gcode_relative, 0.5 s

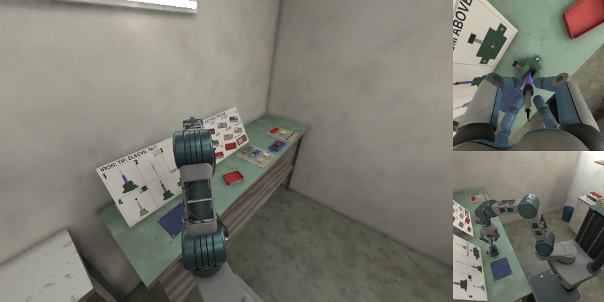R 530 -280 148, 0 1 -100, -99 14 0, 36, tips 0 -27 158, 27 0 158, 0 27 158, -27 0 158. Base. Camera 0 98 734, 56 -61 -56, -74 -68 0

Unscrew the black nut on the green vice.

G91 G1 X0.2 Y0.6 Z-0.9 A-0.2 B0.2 C-1.7 S35.7
